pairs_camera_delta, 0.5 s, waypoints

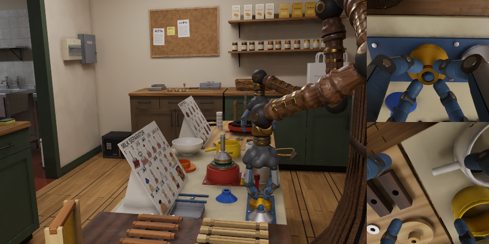R 420 33 1960, 4 98 19, -99 6 -14, 148, tips 0 -84 179, 84 0 179, 0 84 179, -83 0 179. L 276 254 1263, 3 98 19, 55 15 -82, 30, tips 0 24 178, 25 0 178, 0 -26 178, -26 1 178. Base. Camera 1337, -3 -98 -19

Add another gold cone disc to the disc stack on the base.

R: position x=+0 y=+0 z=+0 rotation rx=-0.1 ry=+0.0 rz=+0.0 grip=+1 thumb thumb_x=+0 thumb_y=+0 thumb_z=+0 index index_x=+0 index_y=+0 index_z=+0 middle middle_x=+0 middle_y=+0 middle_z=+0 ring ring_x=+0 ring_y=+0 ring_z=+0 | L: position x=-4 y=-64 z=-6 grip=-15 thumb thumb_x=+0 thumb_y=-3 thumb_z=-2 index index_x=-3 index_y=+0 index_z=-1 middle middle_x=-1 middle_y=+4 middle_z=-2 ring ring_x=+3 ring_y=+0 ring_z=-1 | base forward=+0 left=+0 turn_left=+0.0
